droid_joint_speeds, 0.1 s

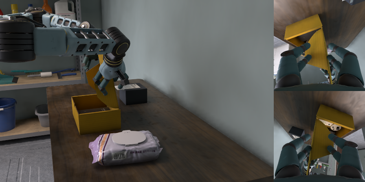R joints 95 58 -99 92 -54 63 5, 518 -172 178, 4 63 -78, -94 -23 -23, 45, tips 19 -30 131, 19 30 131, -19 30 131, -19 -31 131. L joints 101 46 -107 95 -55 51 18, 516 72 177, 5 -62 -78, 95 -21 24, 45, tips 19 30 131, 19 -30 131, -19 -30 131, -19 30 131. Torso joints 630. Base. Camera 308 -1156 445, 29 92 -28, 95 -30 -1

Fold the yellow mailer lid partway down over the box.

[-0.15, 0.58, -0.11, 0.87, -0.55, -0.79, -0.05, 0.60, 0.000, 0.000, 0.000, 0.000, 0.000, 0.000, 0.000, 0.000, 0.000, 0.000, 0.000, 0.000, 0.13, 0.37, -0.40, 0.86, -1.02, -0.82, 0.47, 0.60, 0.000, 0.000, 0.000, 0.000, 0.000, 0.000, 0.000, -0.010, 0.008, 0.000, 0.000, 0.000, 0.000, 0.000, 0.000, 0.00]
